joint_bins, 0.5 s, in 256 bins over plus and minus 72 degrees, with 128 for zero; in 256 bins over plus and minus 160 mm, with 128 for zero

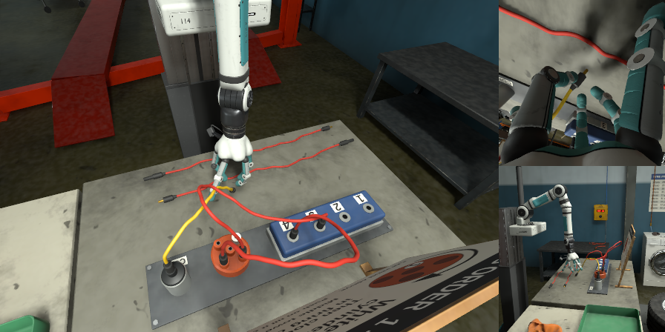R joints 0 56 121 -141 11 81, 491 -30 63, 21 -12 -97, 49 87 0, 31, tips 0 -24 147, 109 -35 133, 14 19 147, -14 19 147, -113 -36 129. Torso joints 894. Base. Camera 930 -163 637, -61 26 -75, 36 93 2

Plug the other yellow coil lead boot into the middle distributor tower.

129 131 124 128 128 127 51 128 128 128 128 128 128 128 128 128 128 128 128 128 128 128 128 128 128 128
